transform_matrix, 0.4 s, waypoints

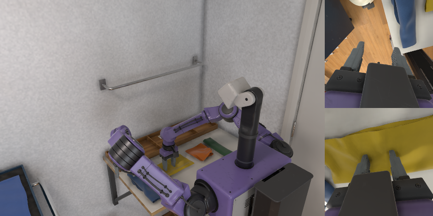R 547 -10 14, 0 0 -100, 1 -100 0, 46. L 482 283 152, 0 0 -100, -49 -87 0, 64. Base. Camera -462 694 1001, 74 -49 -45, -57 -82 -3
right matrix: 1.000 0.013 -0.002 0.547 0.013 -1.000 0.004 -0.010 -0.002 -0.004 -1.000 0.014; gripper: 0.046
left matrix: 0.870 -0.493 -0.004 0.482 -0.493 -0.870 -0.003 0.283 -0.002 0.004 -1.000 0.152; gripper: 0.064
base: 0.000 0.000 0.000

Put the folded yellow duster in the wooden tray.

right matrix: 1.000 0.013 -0.002 0.547 0.013 -1.000 0.004 -0.010 -0.002 -0.004 -1.000 0.011; gripper: 0.042
left matrix: 0.870 -0.493 -0.005 0.483 -0.493 -0.870 -0.003 0.283 -0.003 0.005 -1.000 0.152
